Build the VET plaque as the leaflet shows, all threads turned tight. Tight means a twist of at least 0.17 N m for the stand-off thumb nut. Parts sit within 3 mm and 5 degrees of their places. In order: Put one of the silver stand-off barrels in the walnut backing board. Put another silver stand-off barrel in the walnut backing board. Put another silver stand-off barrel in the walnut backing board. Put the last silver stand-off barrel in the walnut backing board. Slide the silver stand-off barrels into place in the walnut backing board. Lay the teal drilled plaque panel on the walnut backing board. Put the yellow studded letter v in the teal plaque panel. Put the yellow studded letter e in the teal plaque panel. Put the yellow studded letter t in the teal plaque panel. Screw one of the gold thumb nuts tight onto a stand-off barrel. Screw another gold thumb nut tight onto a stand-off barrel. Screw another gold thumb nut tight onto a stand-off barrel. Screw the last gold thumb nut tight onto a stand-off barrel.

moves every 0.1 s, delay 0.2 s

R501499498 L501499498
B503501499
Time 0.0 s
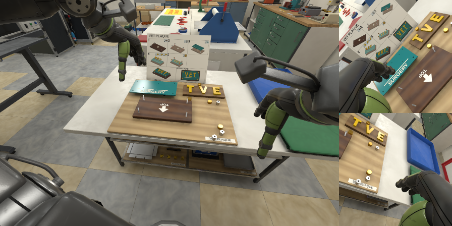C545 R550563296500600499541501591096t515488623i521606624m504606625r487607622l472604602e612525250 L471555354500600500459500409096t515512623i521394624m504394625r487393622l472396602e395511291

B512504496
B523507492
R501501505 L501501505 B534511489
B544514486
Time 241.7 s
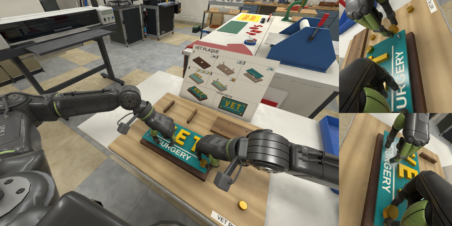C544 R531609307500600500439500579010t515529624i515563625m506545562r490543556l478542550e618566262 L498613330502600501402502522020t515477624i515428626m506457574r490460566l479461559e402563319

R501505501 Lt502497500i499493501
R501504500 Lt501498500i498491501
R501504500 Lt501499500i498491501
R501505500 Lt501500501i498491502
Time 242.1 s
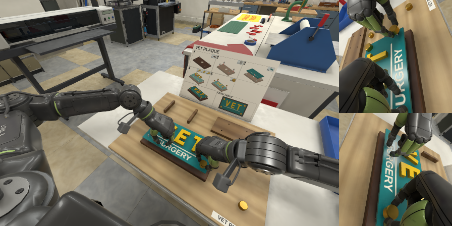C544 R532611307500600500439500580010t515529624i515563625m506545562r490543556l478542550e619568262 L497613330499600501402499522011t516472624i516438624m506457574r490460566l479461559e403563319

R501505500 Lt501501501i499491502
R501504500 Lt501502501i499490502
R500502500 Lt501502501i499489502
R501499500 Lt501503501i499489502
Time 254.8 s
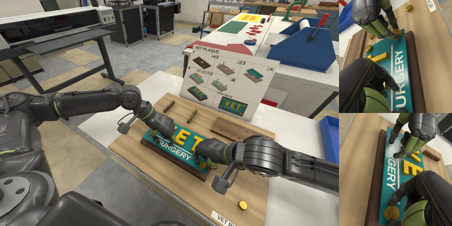C544 R531614307500600500439500579009t508529624i520561626m506544569r490542562l479541556e618569261 L498613330501600501402501522018t515476624i515430625m506457574r490460566l479461559e403563319

Rt503498500i498502500 Li499493501
Rt502496499i499504499
Rt499497499i502503499
Rt493499500i507501500
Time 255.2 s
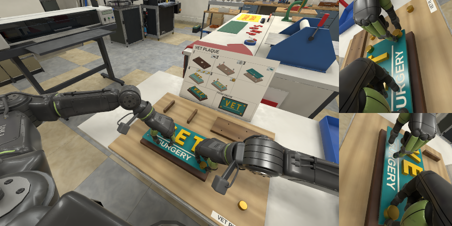C544 R532614307500600500439500579012t514527625i516564626m506544569r490542562l479541556e618569261 L498613330502600501402502522018t515477624i515431625m506457574r490460566l479461559e402563319

Rt488503500i512497500 Li499492501
R500500501t486507500i513493500
Rt491508500i508492500
Rt499509500i501492499 Lt500507502
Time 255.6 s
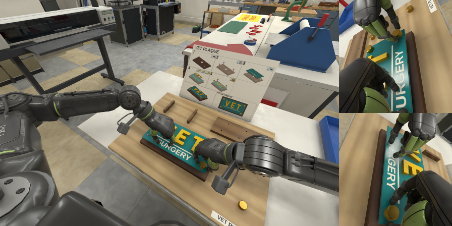C544 R532614307500600500439500580015t508525624i523566626m506544569r490542562l479541556e618569261 L498613330502600501402501522018t515477624i515430625m507457574r490460566l479461559e402563319

Rt506510499i495490498
Rt509510499i494490497 Li500492501
Rt509506500i495493498 Li500492501
hold
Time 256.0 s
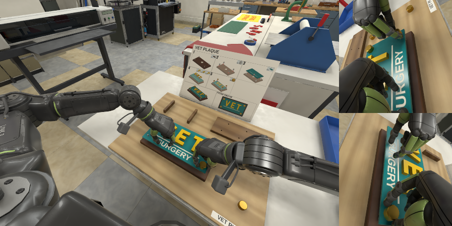C544 R532614307500600500439500580001t501534624i529557625m506544569r490542562l479541556e618569261 L498613330501600501402501522018t515476624i515430625m507457574r490460566l479461559e402563319

Rt510505499i495494497
Rt510506498i494494497 Lt499509501i499491501
Rt511506498i494494497
Rt511507498i494493497
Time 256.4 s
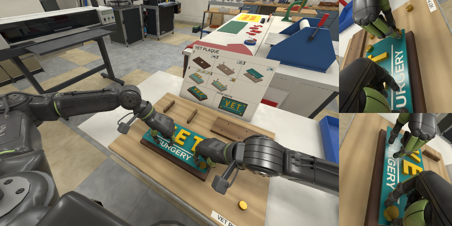C544 R531614307500600500439500579003t503533625i527558626m506544569r490542562l479541556e618569261 L498613330501600501402500522018t515476625i515430625m506457574r490460566l479461559e403563319

Rt511508498i495492497
Rt510509497i495491497 Lt499510500
hold
Rt504499500i498501500 Lt499510501
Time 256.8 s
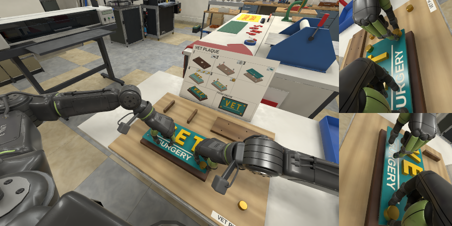C544 R531614307500600500439500579009t509529625i519562626m506544569r490542562l479541556e618569261 L498613330501600501402501522018t515476625i515430625m506457574r490460566l479461559e403563319

Rt502497500i500504500
Rt500496500i501504500
Rt495498500i504502500 Lt500507501
Rt489501500i510499500 Li499490501
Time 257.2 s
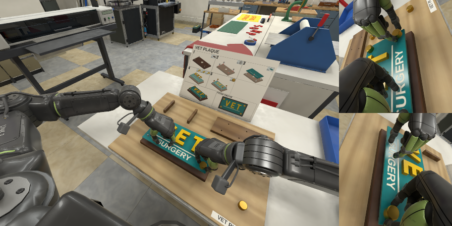C544 R532614307500600500439500579013t515526625i516564626m506544569r490542562l479541556e618569261 L498613330501600501402501522020t515478624i515430625m506457574r490460566l479461559e402563319

Rt486506500i513495500
Rt488508499i511493499 Lt500506501
Rt496508499i504492499
Rt504509499i497491498 Lt500506501
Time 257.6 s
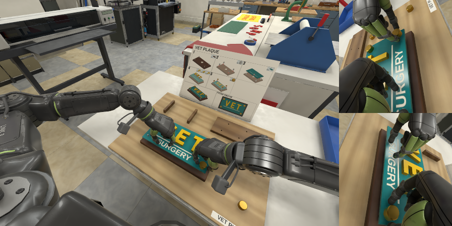C544 R532614307500600500439500580013t504526625i526564626m506544569r490542562l479541556e618569261 L498613330501600501402501522020t515478624i515430625m506457574r490460566l479461559e402563319

Rt509510500i494490498
Rt510507500 Lt500505501
Rt509506500i496493498 Li499490502
Rt509506499i495494497
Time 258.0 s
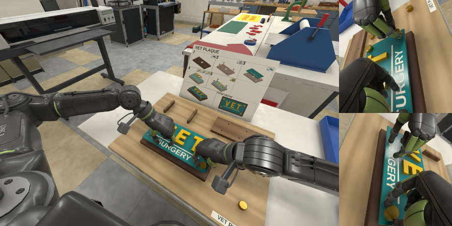C544 R532614307500600500439500580002t501534624i528557625m506544569r490542562l479541556e618569261 L498613330501600501402501522020t515478624i515429625m506457574r490460566l479461559e402563319

Rt509506499i494494497
Rt511506498i494494497 Lt500504501
Rt511507498i494493497 Li499489501
Rt511508497i494493497
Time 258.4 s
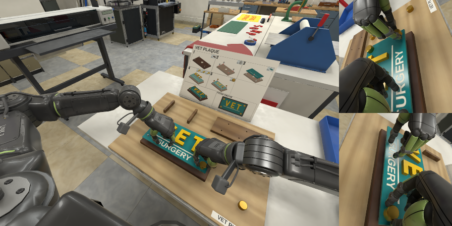C544 R532614307500600500439500579005t504532624i525558626m506544569r490542562l479541556e619569261 L498613330502600501402502522020t515478624i515430626m506457574r490460566l479461559e402563319

Rt510509497
Rt509510497i497491497
Rt505500500i498500500 L499513498t500504501
Rt503498500i499503500
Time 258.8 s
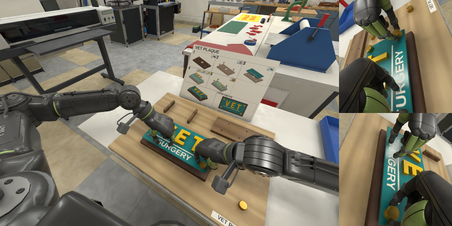C544 R532614307500600500439500579010t510528624i518562626m506544569r490542562l479541556e619569261 L498613330502600501402502522020t515477624i515429626m506457574r490460566l479461559e402563318

Rt502496500i500504500 Lt501504501
Rt498498500i503503500 Li499490500
Rt492500500i508500500
Rt487504500i512496500 Li499490500
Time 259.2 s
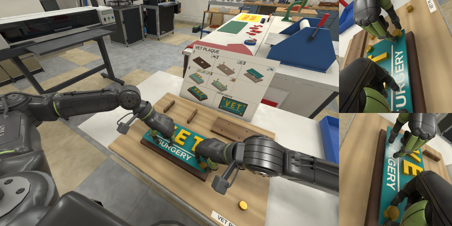C544 R532614307500600500439500579014t515526624i516565626m506544569r490542562l479541556e619569261 L498613330501600501402501522020t515477625i515429626m506457574r490460566l479461559e402563318

Rt487507500i512493500
Rt492508499i506493499 Li500494501
Rt500509499i499492498
Rt507510499i495490497 Li500495501
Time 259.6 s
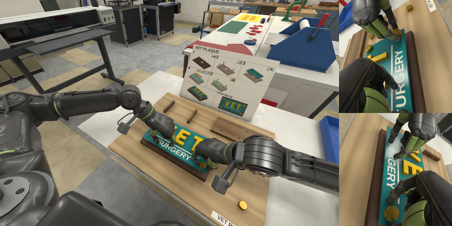C544 R532614307500600500439500580011t502528625i528562626m506544569r490542562l479541556e618569261 L498613330501600501402500522021t515477625i515426625m506457574r490460566l479461559e403563319

Rt508510499i494490497 Lt501503500i500496501
Rt509506500i496493498
Ri495494498 Li500497501
Rt510506499
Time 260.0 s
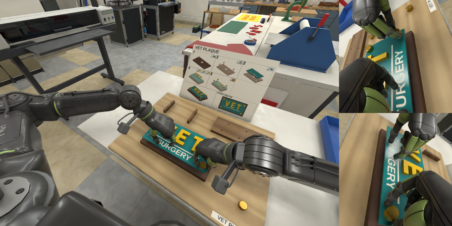C544 R532614307500600500439500580002t501534624i528556625m506544569r490542562l479541556e618569261 L498613330501600501402501522022t515478625i515426625m506457574r490460566l479461559e403563319

Rt510506498i494494497 Lt501501501i500497501
Rt511507498i494494497 Li500498501
Rt512507498i494493497
Rt511509498i495492497 Lt501500500
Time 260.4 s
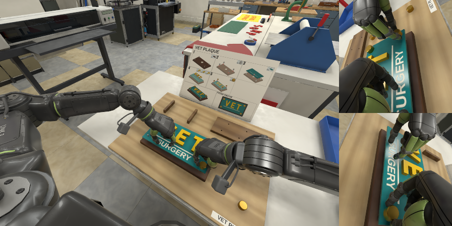C544 R532614307500600500439500579005t504532624i525559626m506544569r490542562l479541556e618569261 L498613330502600501402501522022t515479624i515427626m506457574r490460566l479461559e402563319

Rt510510497i496491497 Li500499500
hold
Rt503499500i498502500 Lt501499500i499500500
Rt502496500i500505500
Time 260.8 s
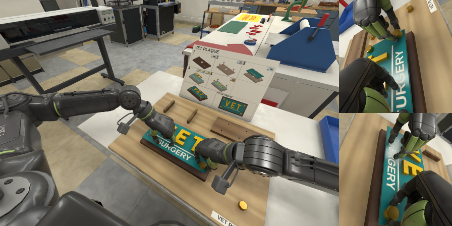C544 R531614307500600500439500579010t511528625i517562626m506544569r490542562l479541556e618569261 L498613330502600501402501522022t515479624i515427626m506457574r490460566l479461559e402563319

Rt500497500i501504500 Li500501500
Rt495499500i506502500 Lt501498501
Rt489503500i511498500 Li501502501
Rt486506500i513494500 Lt502497501
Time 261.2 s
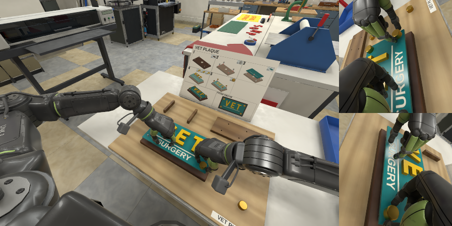C544 R532614307500600500439500580015t514525625i516566626m506544569r490542562l479541556e618569261 L498613330501600501403501522022t514479624i514427625m507457574r490460566l479461559e402563319

Rt490508499i509492499
Rt497508499i502492499 Li500503500
Rt505509499i497491498 Lt501497499
Rt508510499i494490498
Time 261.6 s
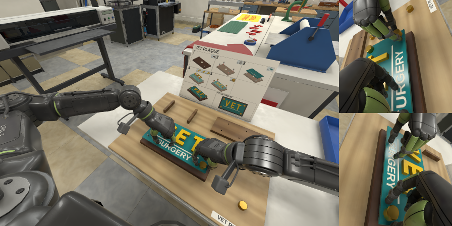C544 R532614307500600500439500580008t500530624i530561626m506544569r490542562l479541556e618569261 L498613330501600501402501522022t515478625i515428626m506457574r490460566l479461559e402563319

Rt509506500i495492498 Lt502496499i501503499
Rt509506500i495493498 Li501503499
Rt509506499 L497513499t502495500
Rt510506499i495494497 Lt502495500i501505500
